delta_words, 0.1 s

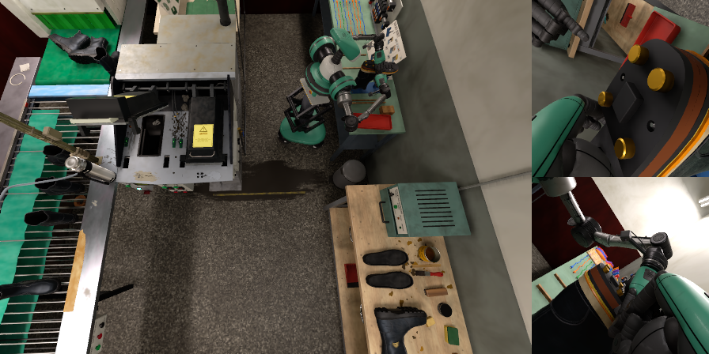R 886 1373 1188, 20 79 58, -26 -52 81, 0, tips 21 44 80, 18 47 124, 6 44 74, -10 40 66, -22 39 59. L 948 1415 1358, 44 90 1, 4 -3 100, 96, tips 15 12 123, 21 -105 124, 4 -106 126, -12 -107 122, -28 -104 102. Base. Camera 2448, 1 96 27, 100 -1 0

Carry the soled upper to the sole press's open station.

R right 0t501500500i500501501m500500500r500500500l500500501 L right 1 down 1 away 2 tipnear 2 ccw 1t500501500i501498499m500500500r500500500l499499499 B500500500
